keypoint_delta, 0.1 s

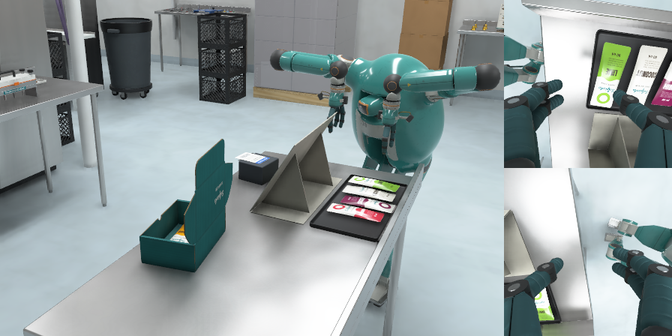R 349 647 2082, 0 100 1, 49 0 87, 67, tips 0 -43 145, 12 41 147, -12 41 147. L 508 649 1847, 0 100 0, -38 0 -92, 67, tips 0 43 145, 12 -42 147, -12 -42 147. Base. Camera 797, 0 37 93, 100 -1 0

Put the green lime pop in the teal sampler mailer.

R500500501497500496502500504t500500500i500500500m500500500 L499500501t500500500i500500500m500500500 B499520489
